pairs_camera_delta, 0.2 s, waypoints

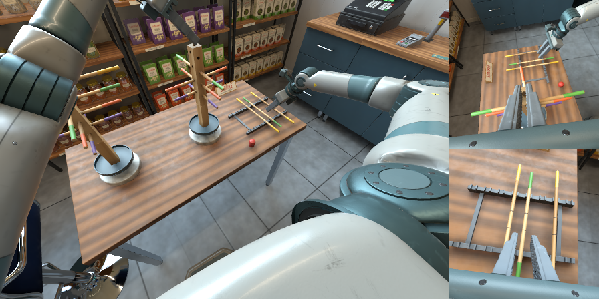R 247 -222 907, -29 22 93, 81 -46 36, 26. L -102 -362 552, 52 19 83, 57 65 -51, 9. Base. Camera 1422, 0 -62 -79

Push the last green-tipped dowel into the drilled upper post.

R: position x=-6 y=+16 z=+32 rotation rx=+0.0 ry=+0.3 rz=+0.4 | L: position x=+0 y=+0 z=+0 grip=-9 | base forward=+0 left=+0 turn_left=+0.0
